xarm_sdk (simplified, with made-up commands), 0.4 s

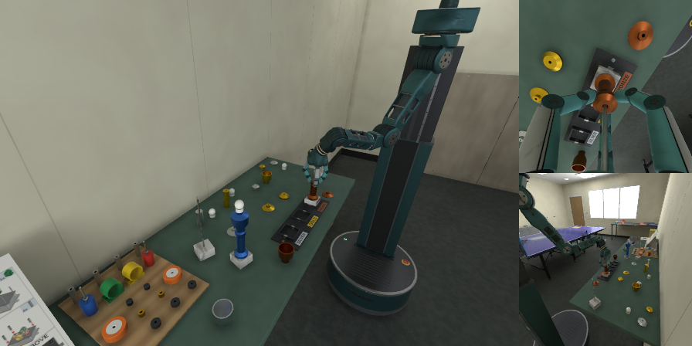R 416 -311 131, 0 0 -100, 10 99 0, 32, tips 0 -25 151, 21 12 151, -20 12 151. Base. Camera 1383 0 697, -75 -47 -47, -54 84 1
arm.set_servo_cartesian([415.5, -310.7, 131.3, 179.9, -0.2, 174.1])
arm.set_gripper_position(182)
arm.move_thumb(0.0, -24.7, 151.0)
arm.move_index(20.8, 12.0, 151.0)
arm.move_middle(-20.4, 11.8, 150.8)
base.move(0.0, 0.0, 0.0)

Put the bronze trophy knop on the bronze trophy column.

arm.set_servo_cartesian([415.5, -310.7, 128.4, 180.0, -0.1, 174.1])
arm.set_gripper_position(186)
arm.move_thumb(0.0, -25.8, 151.1)
arm.move_index(21.8, 12.0, 151.0)
arm.move_middle(-21.3, 11.7, 150.9)
base.move(0.2, 0.0, 0.0)
